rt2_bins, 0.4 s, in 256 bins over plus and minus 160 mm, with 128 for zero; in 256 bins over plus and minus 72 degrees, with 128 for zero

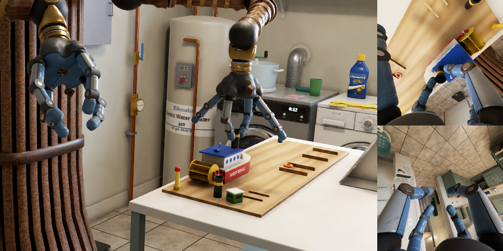R 566 -543 278, 63 -39 -67, 74 3 68, 56, tips 0 -38 179, 38 0 179, 0 38 179, -38 0 179. L 586 120 137, 0 0 -100, -7 -100 0, 32, tips 0 26 179, 145 0 158, 0 -26 179, -146 0 158. Base. Camera 1259 -1305 498, -49 84 -22, 86 52 6

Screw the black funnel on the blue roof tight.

0 128 128 128 128 128 128 182 128 128 128 128 128 128 128 128 128 128 128 128 128 127 128 128 128 126 227 128 124 128 128 128 128 128 133 128 128 128 128 128 128 128
